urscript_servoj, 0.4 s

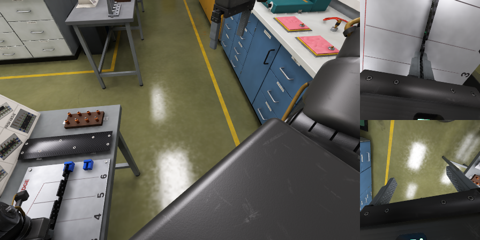R joints -14 136 16 109 -69 39 130, 414 -479 1263, 0 0 -100, 0 100 0, 110. L joints 81 36 -114 116 -67 -19 -44, 406 244 875, 0 0 -100, -53 -85 0, 3. Torso joints 831. Base. Camera 108 -47 1519, 48 -39 -79, -63 -78 0
servoj([-0.2499, 2.3653, 0.2785, 1.9096, -1.2025, 0.6880, 2.2613]) # right
rq_move(0) # right
servoj([1.4189, 0.6212, -1.9894, 2.0321, -1.1610, -0.3331, -0.7651]) # left
rq_move(247) # left
set_torso([0.831])
set_base([0.000, 0.000, 0.0000])

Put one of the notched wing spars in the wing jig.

servoj([1.4189, 0.6214, -1.9890, 2.0330, -1.1611, -0.3336, -0.7640]) # left
rq_move(194) # left
set_base([0.000, 0.000, -0.0001])
